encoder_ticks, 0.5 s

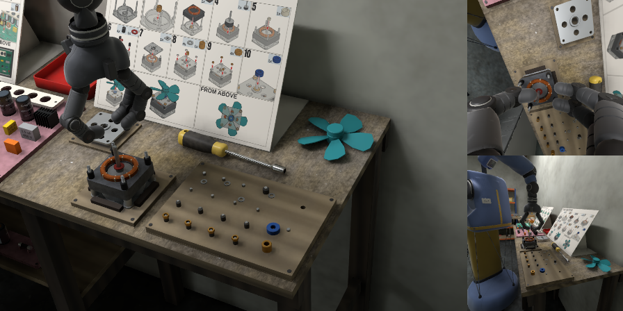R joints 117 17 -110 118 -69 18 153, 606 39 105, -1 -1 -100, 79 61 -1, 27, tips 0 -26 158, 15 24 160, -15 24 160. Torso joints 575. Camera 787 -917 766, 2 79 -62, 99 -9 -7
3378,2239,802,3395,1267,2247,3784,27,0,-26,158,15,24,160,-15,24,160,575

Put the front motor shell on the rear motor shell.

3364,2103,827,3332,1288,2255,3695,28,0,-26,158,15,25,160,-15,24,160,574
